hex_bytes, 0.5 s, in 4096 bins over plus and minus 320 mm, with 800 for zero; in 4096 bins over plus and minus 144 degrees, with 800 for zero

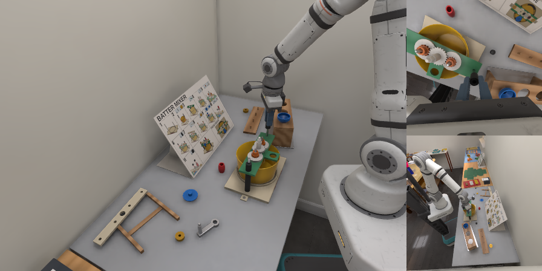R 211 552 810, 0 100 4, -5 -4 100, 18. Base. Camera 741, -4 60 80, 100 7 0

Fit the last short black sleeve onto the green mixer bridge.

7FC8048308097FE7FFFF6800800800
